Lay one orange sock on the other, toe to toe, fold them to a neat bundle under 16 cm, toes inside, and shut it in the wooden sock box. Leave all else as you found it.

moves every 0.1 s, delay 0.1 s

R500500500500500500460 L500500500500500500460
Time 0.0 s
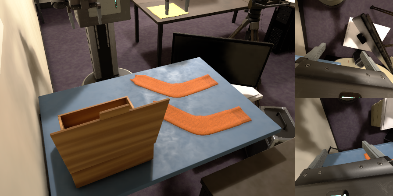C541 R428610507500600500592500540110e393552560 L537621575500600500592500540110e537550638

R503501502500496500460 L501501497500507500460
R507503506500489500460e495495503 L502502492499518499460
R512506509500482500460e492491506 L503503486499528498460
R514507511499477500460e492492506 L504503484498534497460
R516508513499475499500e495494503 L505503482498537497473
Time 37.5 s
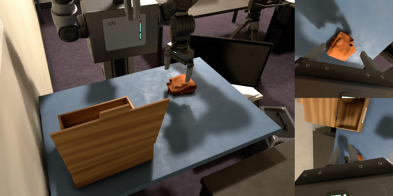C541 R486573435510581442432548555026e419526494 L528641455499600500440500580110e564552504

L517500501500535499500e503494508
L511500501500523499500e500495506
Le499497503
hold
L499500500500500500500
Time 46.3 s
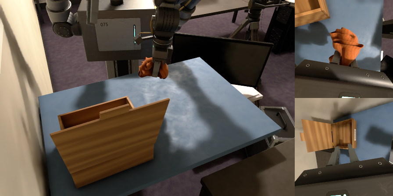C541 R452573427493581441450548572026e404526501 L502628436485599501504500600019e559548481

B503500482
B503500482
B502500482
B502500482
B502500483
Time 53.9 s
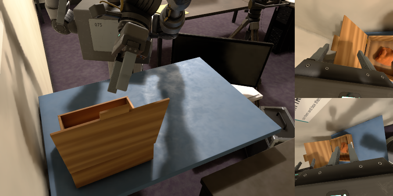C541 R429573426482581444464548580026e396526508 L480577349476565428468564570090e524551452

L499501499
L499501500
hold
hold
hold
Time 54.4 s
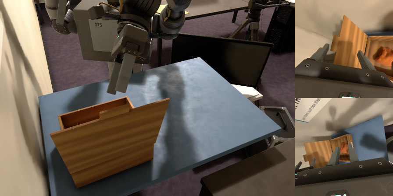C541 R429573426482581444464548580026e396526508 L479577348476566428468564570090e524551452

hold
L496511486
L491523471
L488532461
L488529463499500500496
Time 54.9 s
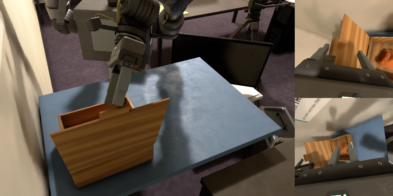C541 R429573426482581444464548580026e396526508 L477585339476566429468564570090e516559445

L491516483e482521486
L493501505499500500491e501501499
L493490520499500500500
L490491526499500500493
L487493531499500500500
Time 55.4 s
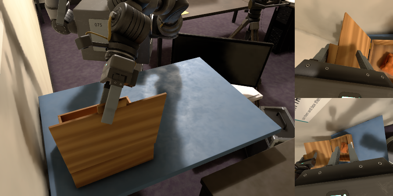C541 R429573426482581444464548580026e396526508 L472587340476565428468565569074e516560445

L484497537499500499493
L483499541
L482502542500500500494
L482507541500500500500
L482510542499500500493
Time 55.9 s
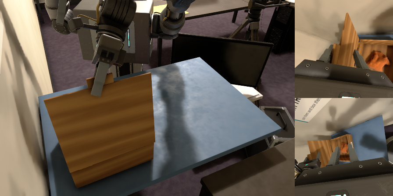C541 R429573426482581444464548580026e396526508 L465586358476564427468566568062e524553450

L482515542
L482519541500501499497
L482525541500501499500
L482529541
L483533538499500500500
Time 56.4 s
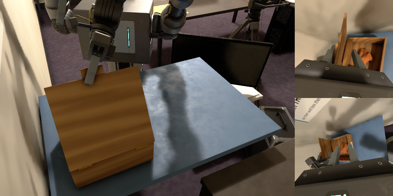C541 R429573426482581444464548580026e396526508 L455596379477563426469568567052e528549454

L485537534499500499500
L488540529499500499500e484502497
L490541524
L492540520500500499500
L494537515499500499500
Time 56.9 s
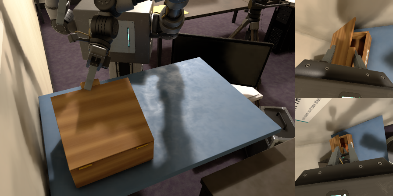C541 R429573426482581444464548580026e396526508 L449615394477561424469569565052e522550453

L496532511
L497528508
L498522505
L499518504
L500513503
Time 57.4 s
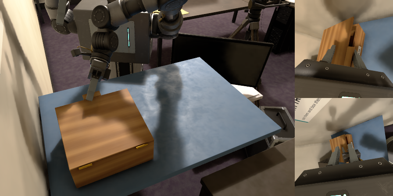C541 R429573426482581444464548580026e396526508 L447630399478561424470570565052e514556448

L500509502
L500506501499500500500
L500504501
L500504501
L500503500
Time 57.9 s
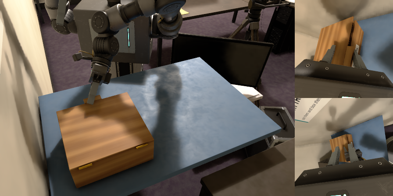C541 R429573426482581444464548580026e396526508 L447634400478560423470571564052e512557447

L500503500
L500503500
L500504501
L500504501
L500503501
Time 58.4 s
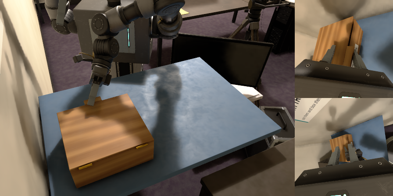C541 R429573426482581444464548580026e396526508 L447636400478560423470571564052e511558446

L500503500
L500503500e496499502
L500504500e496499501
L500503500e498501500
L500503500
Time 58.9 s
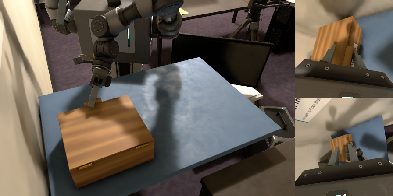C541 R429573426482581444464548580026e396526508 L447637400478560423470571564052e510558446

L500502500
hold
hold
L500500500
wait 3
L501498501
hold
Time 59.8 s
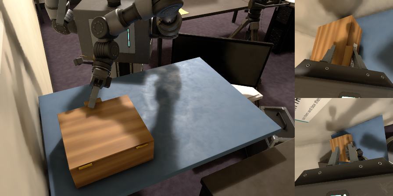C541 R429573426482581444464548580026e396526508 L447638400478560423470571564052e510559446

hold
hold
L500497514
L502492527502500500500
L508477530505500502500
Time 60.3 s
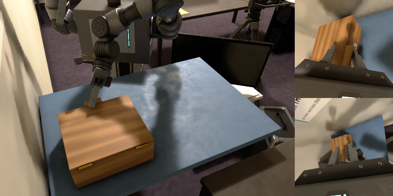C541 R429573426482581444464548580026e396526508 L447637403477560424470570564052e509556449

L516464523509500504500
L521456518511500505500
L522455515512500505500e555480522
L519459514511500505500
L515465512509500504500
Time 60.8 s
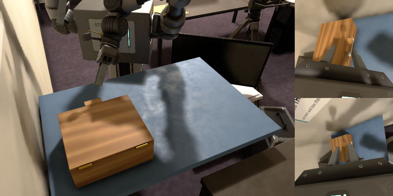C541 R429573426482581444464548580026e396526508 L455621413474569433466559573052e528547456

L509479507505500502500
hold
L500500500501500500500
hold
hold
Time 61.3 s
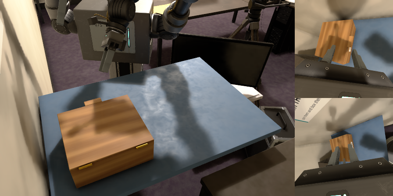C541 R429573426482581444464548580026e396526508 L459611416471573438464551578052e538545461

hold
hold
hold
hold
hold
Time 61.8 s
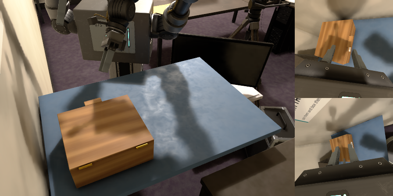C541 R429573426482581444464548580026e396526508 L459611417471573439464551578052e538545461

hold
hold
hold
hold
hold
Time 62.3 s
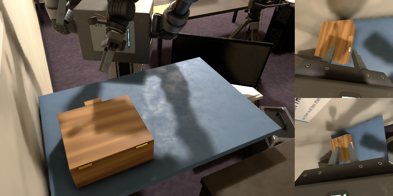C541 R429573426482581444464548580026e396526508 L459611417471573439464551578052e538545461

done
